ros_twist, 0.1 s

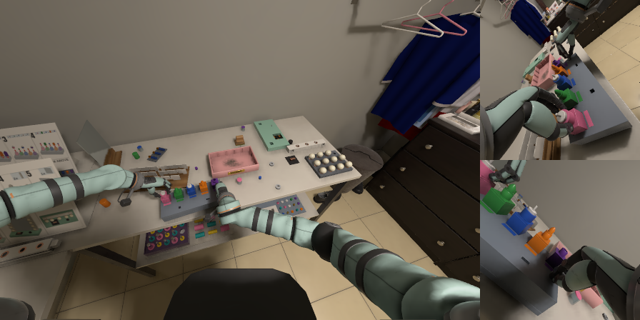R 466 88 55, 36 10 -93, 89 25 38, 0, tips 12 40 103, 20 41 105, 5 43 105. L 441 322 90, -1 1 -100, -60 80 1, 20, tips 13 -24 104, 20 -57 105, 5 -55 105. Base. Head 0 45. Camera 92 1 673, 68 0 -73, 0 -100 0

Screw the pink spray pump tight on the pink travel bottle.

right_twist: {linear: {x: 0.000, y: 0.000, z: 0.000}, angular: {x: 0.00, y: 0.00, z: 0.00}}
right_gripper: {position: 0.000}
right_thumb: {thumb_x: 0.000, thumb_y: 0.000, thumb_z: 0.000}
right_index: {index_x: 0.000, index_y: 0.000, index_z: 0.000}
right_middle: {middle_x: 0.000, middle_y: 0.000, middle_z: 0.000}
left_twist: {linear: {x: -0.001, y: -0.002, z: 0.005}, angular: {x: -0.04, y: 0.00, z: -1.38}}
left_gripper: {position: 0.005}
left_thumb: {thumb_x: 0.000, thumb_y: 0.000, thumb_z: 0.000}
left_index: {index_x: 0.000, index_y: 0.000, index_z: 0.000}
left_middle: {middle_x: 0.000, middle_y: 0.000, middle_z: 0.000}
cmd_vel: {linear: {x: 0.000, y: 0.000}, angular: {z: 0.00}}
head: {pan: 0.00, tilt: 0.00}
